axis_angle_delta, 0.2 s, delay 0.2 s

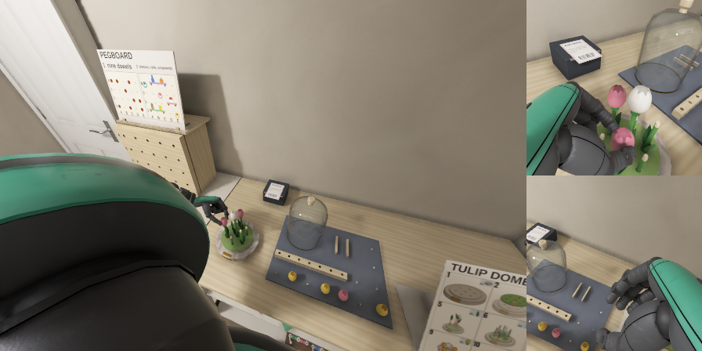R 419 -164 480, -18 38 -91, 91 42 0, 30, tips 15 24 125, 21 69 126, 4 70 125, -12 70 122, -28 72 109. L 284 473 146, 1 -68 -73, -100 0 -2, 9, tips 22 -29 124, 15 -63 125, 7 -45 63, -10 -43 56, -22 -42 51. Base. Head 42 38. Camera 64 55 717, 58 53 -62, 67 -74 0

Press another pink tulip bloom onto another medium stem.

right position: 0.1 0.3 0.0; rotation: -0.92 0.40 0.02 0.1; gripper: 3.0; thumb: 0.0 0.0 0.0; index: 0.0 0.0 0.0; middle: 0.0 -0.1 0.0; little: 0.0 0.0 0.0
left position: -0.1 -0.3 -0.1; rotation: 0.21 0.98 -0.07 1.2; gripper: 0.0; thumb: -0.5 -1.9 -0.6; index: 0.4 1.9 -0.7; middle: 0.0 0.0 0.0; ring: 0.0 0.0 0.0; little: 0.1 0.1 0.1
base: 0.0 0.0 0.0
